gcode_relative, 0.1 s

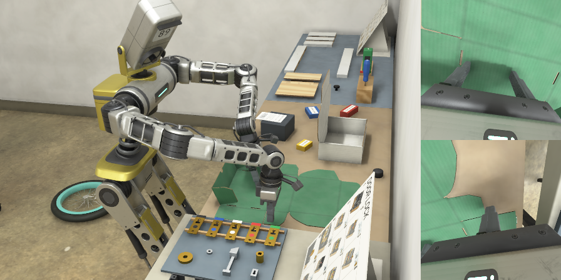R 552 -248 42, -1 -8 -100, 4 -100 8, 0. L 461 9 23, 25 1 -97, 4 -100 0, 87. Base. Camera 836 -1520 989, -31 84 -46, 95 31 -6

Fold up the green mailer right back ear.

T1 G91 G1 X0.7 Y-0.1 Z-1.3
T2 G91 G1 X0.0 Y0.0 Z-6.2
